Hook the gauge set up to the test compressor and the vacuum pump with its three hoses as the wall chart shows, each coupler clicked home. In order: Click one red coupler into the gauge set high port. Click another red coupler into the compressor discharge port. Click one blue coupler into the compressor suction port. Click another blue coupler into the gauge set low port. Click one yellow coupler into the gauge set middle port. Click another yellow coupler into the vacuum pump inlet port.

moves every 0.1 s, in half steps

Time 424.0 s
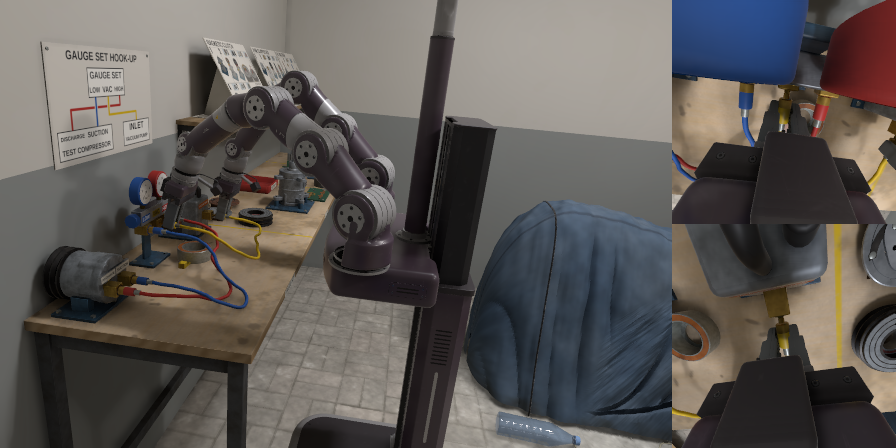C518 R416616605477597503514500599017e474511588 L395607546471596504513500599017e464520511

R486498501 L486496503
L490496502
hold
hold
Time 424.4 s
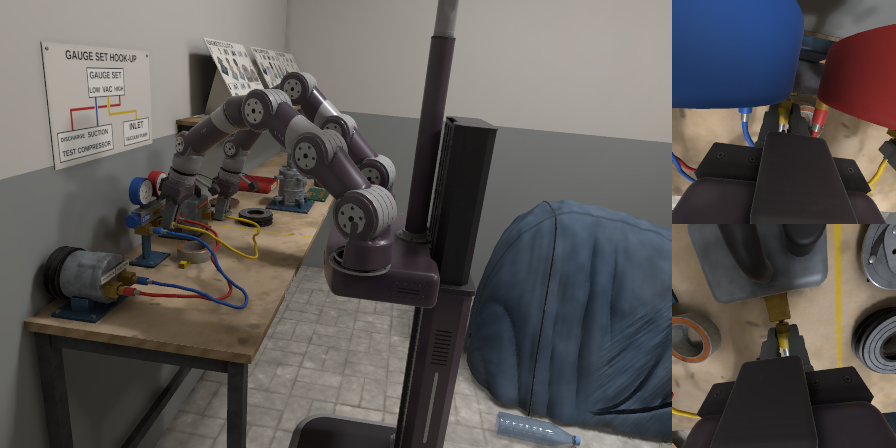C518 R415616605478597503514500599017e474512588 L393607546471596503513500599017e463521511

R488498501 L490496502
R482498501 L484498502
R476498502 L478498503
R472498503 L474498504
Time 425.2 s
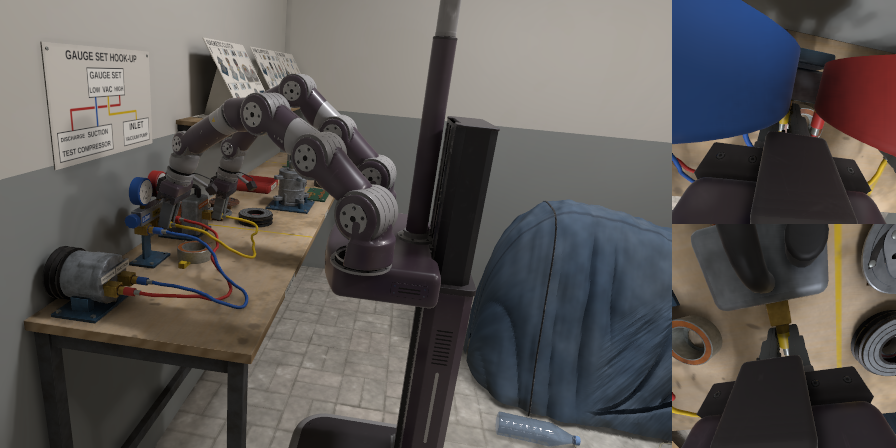C518 R414616606478598503514500599017e472513588 L392607546471596503512500599017e461524511

R498498499 L500498500
R502498500 L506498500
R503498497
hold
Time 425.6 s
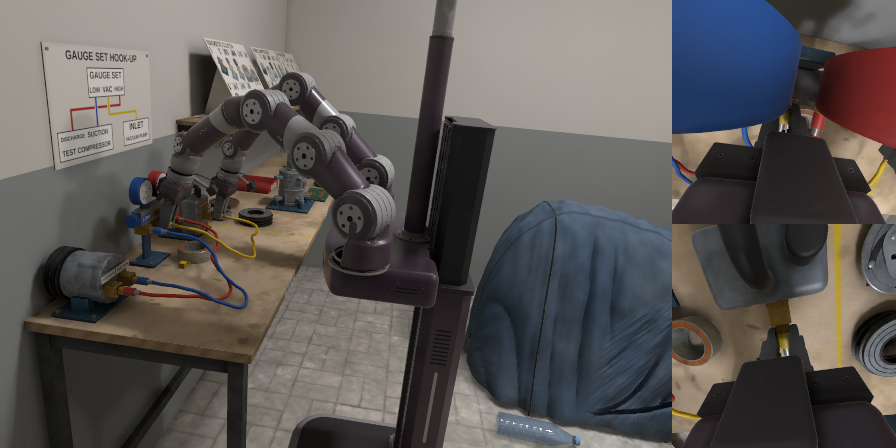C518 R414616606477597503514500599017e473512588 L392607546470595504512500599017e463522511

hold
R503498497500500500514 L506498499500502500514
hold
hold
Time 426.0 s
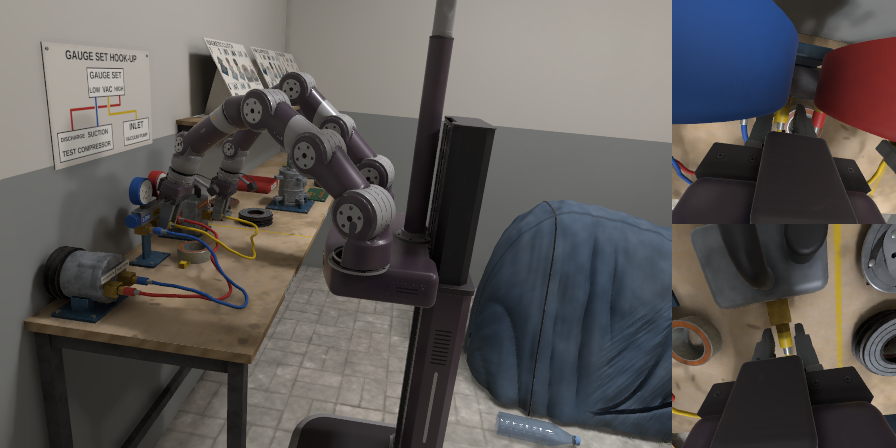C518 R414616606477597503514500599031e474512588 L392607546470595504513500599031e463521511

hold
R504488499 L503490497
R508474498 L508474498
R519454495500500500529 L522454497500500500529
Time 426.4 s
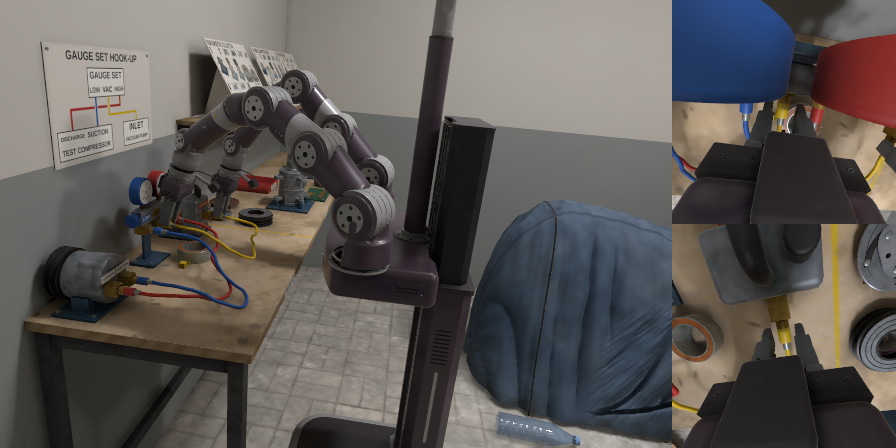C518 R415614606477597503514500599031e475510587 L393605546470595504513500599031e464520511

R537436493 L539434492
R552424493 L553424489
R560422491 L559424489
R560426491 L560428491
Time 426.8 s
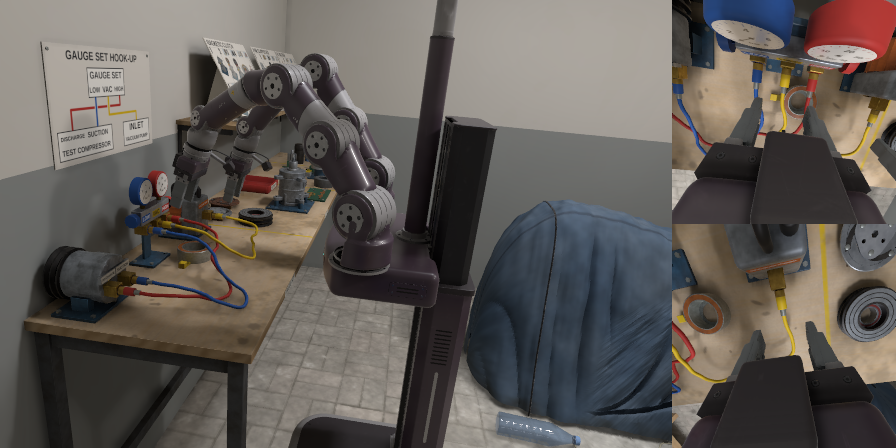C518 R426597604476597503514500599060e488499584 L404588545469595504513500599060e474508507

R558428492 L559430489
R549438492 L551438491
R540452494 L539452492
R524470496 L523470494
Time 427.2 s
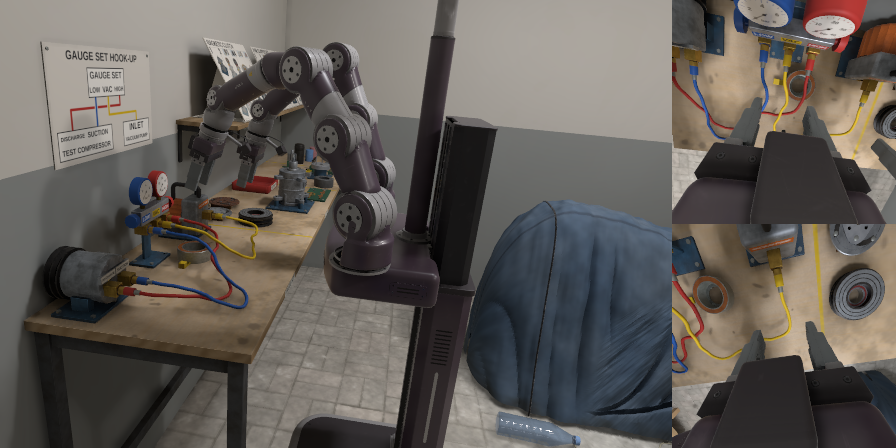C518 R436586603476597503514500599060e501491580 L414576543469595504513500599060e483499502

R510486498 L512488497
hold
hold
hold
